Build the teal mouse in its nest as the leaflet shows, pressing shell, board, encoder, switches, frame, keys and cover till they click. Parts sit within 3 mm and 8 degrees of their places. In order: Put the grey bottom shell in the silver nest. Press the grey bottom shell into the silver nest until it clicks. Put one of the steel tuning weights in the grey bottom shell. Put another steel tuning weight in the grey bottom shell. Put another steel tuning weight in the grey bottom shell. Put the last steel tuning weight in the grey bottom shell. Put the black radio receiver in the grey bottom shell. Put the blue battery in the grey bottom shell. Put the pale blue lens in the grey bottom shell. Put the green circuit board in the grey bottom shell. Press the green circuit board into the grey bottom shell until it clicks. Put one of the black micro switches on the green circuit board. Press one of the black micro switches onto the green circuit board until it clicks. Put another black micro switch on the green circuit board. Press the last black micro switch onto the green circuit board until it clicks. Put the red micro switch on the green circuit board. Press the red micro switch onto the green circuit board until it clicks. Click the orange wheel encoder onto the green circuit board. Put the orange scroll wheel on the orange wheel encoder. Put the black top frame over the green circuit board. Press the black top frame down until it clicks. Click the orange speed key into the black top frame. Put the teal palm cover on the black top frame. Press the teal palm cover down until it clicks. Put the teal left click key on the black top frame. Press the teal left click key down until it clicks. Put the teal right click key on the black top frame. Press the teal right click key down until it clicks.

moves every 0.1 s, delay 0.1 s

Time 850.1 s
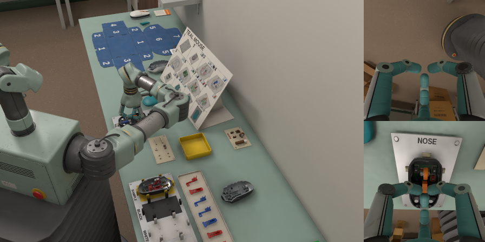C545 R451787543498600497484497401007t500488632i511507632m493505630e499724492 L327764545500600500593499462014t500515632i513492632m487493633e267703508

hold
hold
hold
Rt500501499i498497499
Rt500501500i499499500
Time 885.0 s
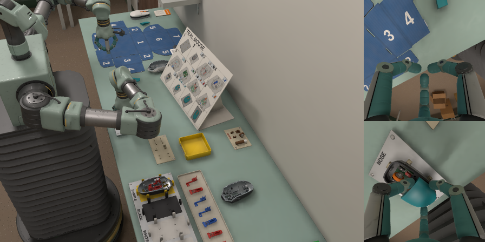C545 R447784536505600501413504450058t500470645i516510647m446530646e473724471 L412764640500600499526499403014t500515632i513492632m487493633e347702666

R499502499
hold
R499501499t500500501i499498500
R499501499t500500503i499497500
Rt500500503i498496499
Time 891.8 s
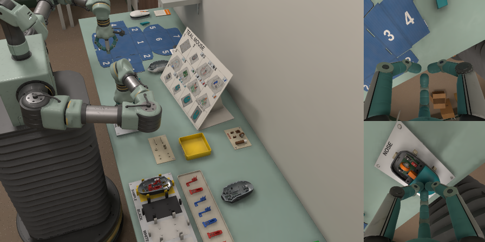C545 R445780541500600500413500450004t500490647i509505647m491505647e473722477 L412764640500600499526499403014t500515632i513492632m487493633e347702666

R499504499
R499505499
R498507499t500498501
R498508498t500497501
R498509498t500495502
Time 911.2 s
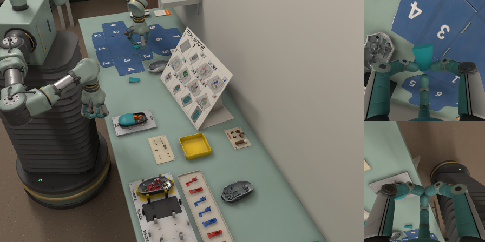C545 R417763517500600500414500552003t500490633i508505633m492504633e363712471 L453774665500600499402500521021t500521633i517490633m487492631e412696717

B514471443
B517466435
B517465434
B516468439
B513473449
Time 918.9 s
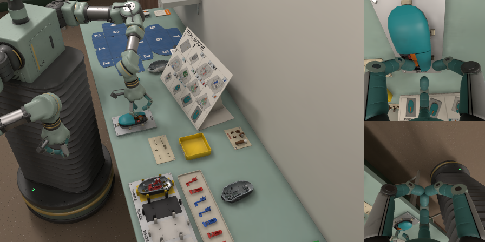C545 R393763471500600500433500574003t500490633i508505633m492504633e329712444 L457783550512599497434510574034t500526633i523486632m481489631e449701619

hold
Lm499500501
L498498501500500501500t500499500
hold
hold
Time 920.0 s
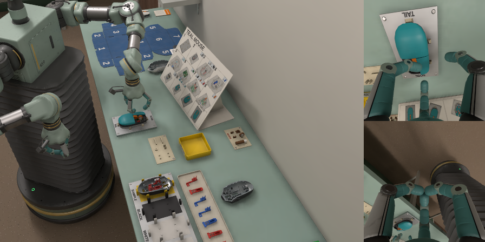C545 R393763471500600500433500574003t500490633i508505633m492504633e329712444 L453779549500600500434500575058t500554644i509495638m460477642e449700617

Lt500503501i494503503m491495503
Lt500506502i499500504m491495502
Lt500508503i504498506m493496502
Li505497506
hold
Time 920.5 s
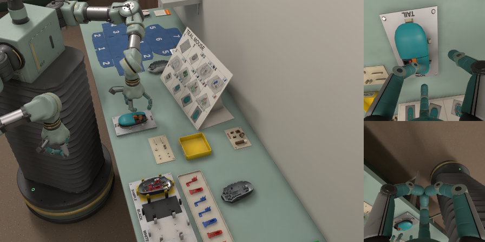C545 R393763471500600500433500574003t500490633i508505633m492504633e329712444 L453779549500600500434500575068t500561646i503498643m447470646e449700617

hold
L499500501
L499502501
L499504501
L499504501
L499504501
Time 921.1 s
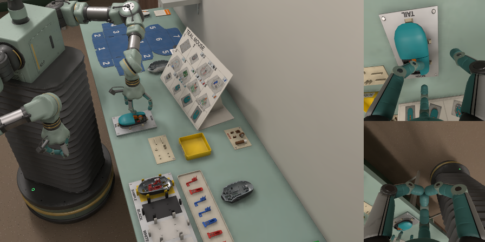C545 R393763471500600500433500574003t500490633i508505633m492504633e329712444 L453780549500600500434500575074t500564647i507496647m445469647e449700617

L499503501
L499504502
L499504502
L499505502
L500506502i502499501
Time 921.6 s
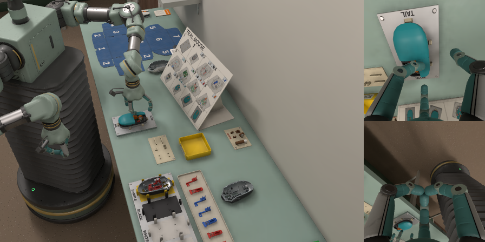C545 R393763471500600500433500574003t500490633i508505633m492504633e329712444 L453782549500600500434500575072t500564647i505497646m445469647e449702617

L500507502i505497503
L499507501500500501500i509495505
Li513493507
Li517490509
L499503502i520489509
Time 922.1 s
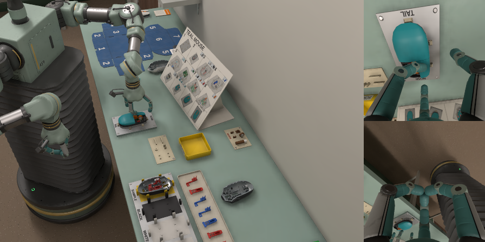C545 R393763471500600500433500574003t500490633i508505633m492504633e329712444 L453783549500600499434500575071t500564647i503498644m445469647e449702616

L499500502i522487510
L499497502i524486510
L498495501i524485509
L498495500i526484509
Li523485507
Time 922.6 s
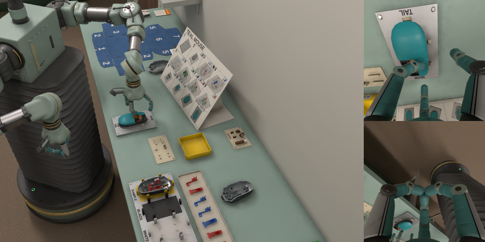C545 R393763471500600500433500574003t500490633i508505633m492504633e329712444 L454781550499600500434500575076t500564647i510495648m445469647e449701617

Li518488506
Li511492504
Li509494504
Li509494503
R502499503500502500500t500492500i507504500m492504500 L498500500t500487500i502499487m507504500
R507499506500506500500t500484500i515508500m485509500 L498496500t500483500i501500483m510505500
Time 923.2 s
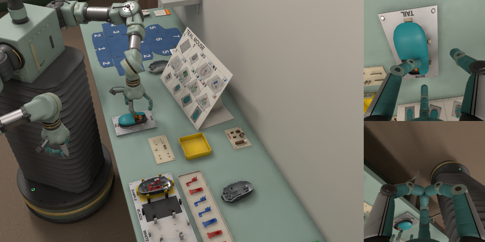C545 R393763471500600500433500574003t500490633i508505633m492505633e329712444 L454781549499600500434500575079t500563647i513492649m445469647e449701617

R517499513500514500500t500483501i515509500m485509500 L499487502500499500500t500485499m510505500
R529498522500524500500 L499476506500497499500t500489497m510506499
R542498532500535500500t500496499i505503500 L499467516500492499500t500489492m510506498
R554499540499545500500t500499499 L499461528500485500500t500488489m510506494
R563502546499551500500 L499462545500476500500t500488489m510506490
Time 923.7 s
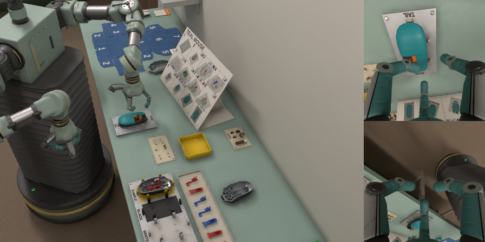C545 R404763477500600501457499590039t500472633i524514633m476514633e345713446 L453774552500600500430500572051t500539642i514492633m461478645e449694621

R567508549499555500500 L499467560500467500500t500490493m511506488e502483559
R564515547500553499500 L498476572500460500500m510506492
R557523543500549499500 L497486579500455501500t500496499m509505496
R545525534500539499500 L496493582500453501500t500496500m508505499
R531522524500528499500 L496497583500453501500t500494500m510506499
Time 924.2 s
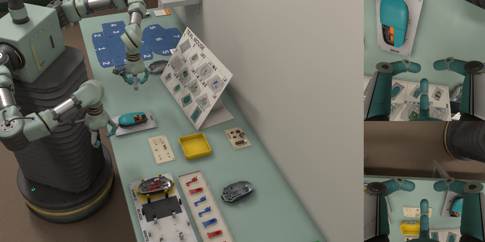C545 R430769495499600500528500596040t500472633i524514633m476514633e374722457 L453763577500600499404500529031t500527633i514492633m477487633e448690650

R519514515500517499500 L497498583501453500500t500494500m505503500
R509507508500509499500 L496499583501452500500t500495500m505503500
L496499583501452500500t500496500m502501500
L496499583501452500500t500499499i498501499m503501499
L497499583501453500500t500495497i493504495m508504495
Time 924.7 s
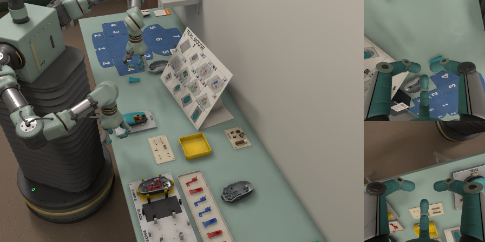C545 R437774500500600500547500588040t500472633i524514633m476514633e379725461 L453763611500600499407500463019t500519633i514492633m485491633e438693683

L497500582501453501500t500498500i501500500m500501500
L497499577500456501500m498499501
L497499568500461500500
L497499554501469500500m498499501
L498499538501478500500
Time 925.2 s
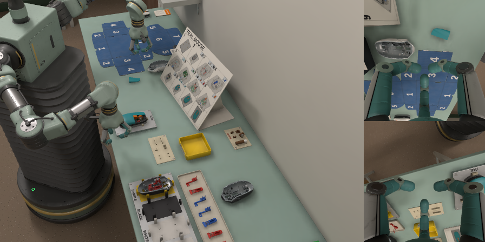C545 R437774501500600500547500588040t500472633i524514633m476514633e379725461 L453763641500600499443499418017t500517633i514492632m486492632e422699705

L498499522501486500500
R499499499 L499499511
hold
hold
hold
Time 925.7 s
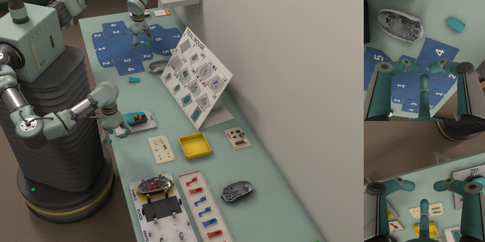C545 R437774500500600500547500588040t500472633i524514633m476514633e379725461 L452763651500600500461499408018t500517633i515492632m485492633e415702711

hold
hold
L499498499
L499498497
hold
L499498498
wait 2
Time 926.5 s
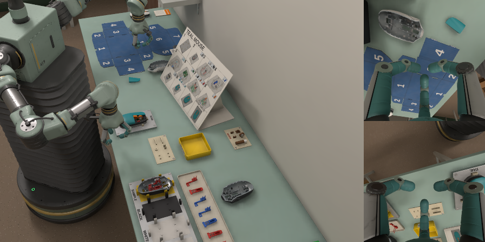C545 R437774500500600500547500588040t500472633i524514633m476514633e379725461 L452763651500600500461500408018t500517633i515492632m485492633e416702711

B497502504
B489509516
B477519533
R496496505499500500500 B466528548
R496494508 B458534559
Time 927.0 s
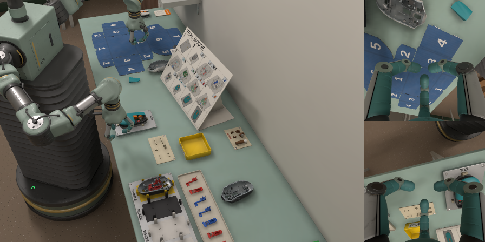C545 R438775512500600501541499591040t500472633i524514633m476514633e381725468 L445763663499600501467501406018t500517633i515492632m485492633e407702719

B454537564
B455537563
B460532556
B469525544
B480516529
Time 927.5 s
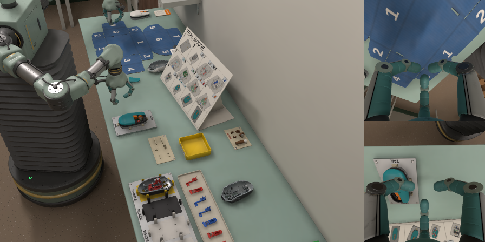C545 R434773563500600499520501598040t500472633i524514633m476514633e390725505 L407763712500600499489499401018t500517633i515492632m485492633e359702756

hold
hold
hold
hold
hold
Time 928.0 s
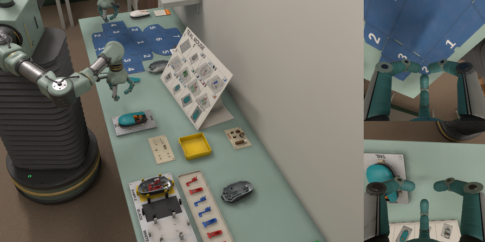C545 R435775568499600500517500599040t500472633i524514633m476514633e391725513 L403763715499600500492500400018t500517633i515492632m485492633e349702762

hold
hold
hold
hold
hold
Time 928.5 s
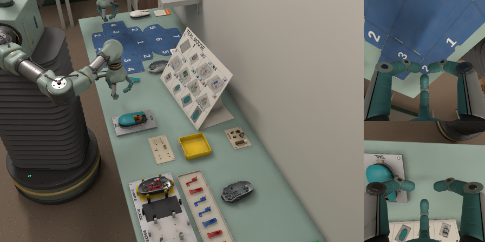C545 R433774569500600500517500599040t500472633i524514633m476514633e391725514 L401763717500600500492500400018t500517633i515492632m485492633e348702762

hold
hold
R500499504
R503499511501501500500
R509499523502502500500
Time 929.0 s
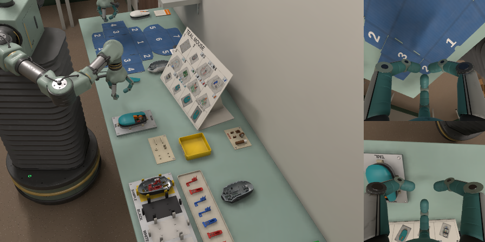C545 R434774570500600500517500599040t500472633i524514633m476514633e392725515 L401763716500600500492500400018t500517633i515492632m485492633e348702762

R513499535503502500500
R519499549504503501500
R522499560504504501500
R525498567505505501500
R526498571505505500500
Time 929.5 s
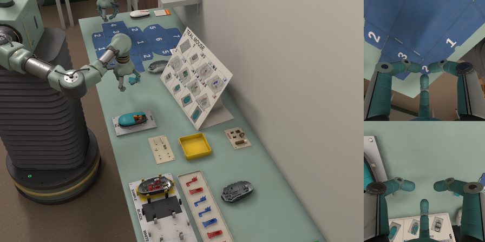C545 R441774587499600504521496598040t500472633i524514633m476514633e399726526 L402763716500600500492500400018t500517633i515492632m485492633e348702762

R526498571506504500500
R525499569506504500500
R522501560505504499500
R518505550504504499500
R513511536503503499500
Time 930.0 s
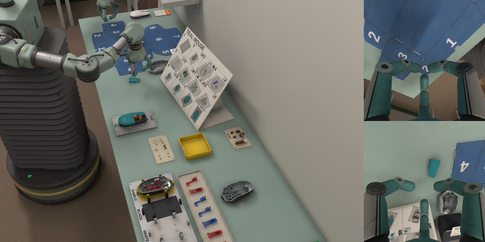C545 R453775617499599512528489595040t500472633i524514633m476514633e408727557 L402763717500600500492500400018t500517633i515492632m485492633e348702762

R508516523
R504517511
R501513504
R500507501
R499503500
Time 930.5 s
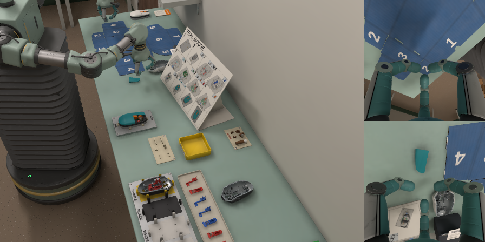C545 R455781623499599513529487595040t500472633i524514633m476514633e408730563 L402763716500600500492500400018t500517633i515492632m485492633e348702762

hold
hold
hold
R497500498
R495501497501500500500
R491505495
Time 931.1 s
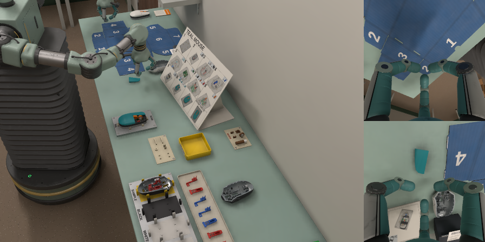C545 R455782623499599514529487595040t500472633i524514633m476514633e408731563 L402763717500600500492500400018t500517633i515492632m485492633e348702762

R489509494
R490514494
R492518496
R495521497
R497522498
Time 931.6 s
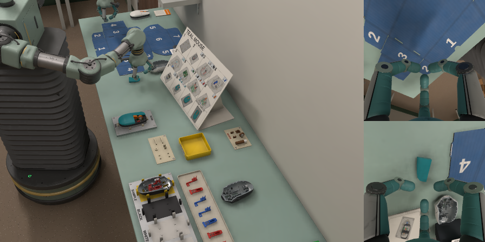C545 R452787622499599514529487595040t500472633i524514633m476514633e407735560 L402763716500600500492500400018t500517633i515492632m485492633e348702762

R499521499
R499517499e499506504
R499512499500499500500
R499507499
hold
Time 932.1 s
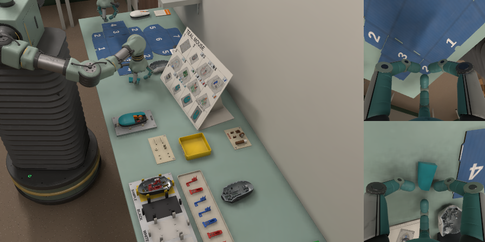C545 R452795622499599514529487595040t500472633i524514633m476514633e406739560 L402763716500600500492500400018t500517633i515492632m485492633e348702762

hold
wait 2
Rt500506500i496497500m504497500
hold
Rt500505500i496498500m504498500
Rt500503500i495498500m504498500
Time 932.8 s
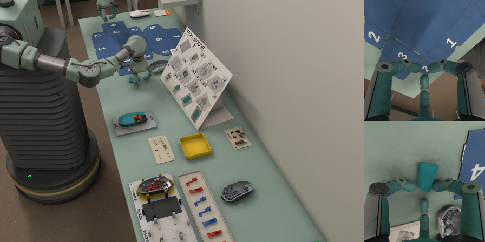C545 R452795622499599514528487595032t500477633i521512633m479512633e406739560 L402763716500600500492500400018t500517633i515492632m485492633e348702762

Rt500502500i496498500m504498500
Rt500503500
Rt500500499i498499499m502499499
Rt500501498i497498498m502499498
R498497499
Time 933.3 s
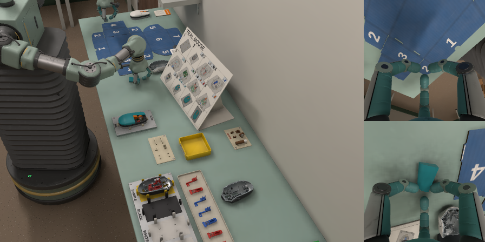C545 R452795622499599514528487595024t500479632i517511633m483510632e406739560 L402763716500600500492500400018t500517633i515492632m485492633e348702762

R498494499t500502499i497497498m503498499
R499487498
R499478496
R501470489500499500500
R503464480500498500500
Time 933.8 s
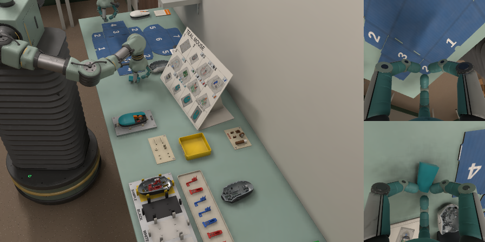C545 R452792621499599514528487595022t500479632i516510632m486508631e406738559 L402763716500600500492500400018t500517633i515492632m485492633e348702762

R506464465500496500500
R509469451500494500500
R511478438500493500500
R512487429500492500500
R513493425500492500500
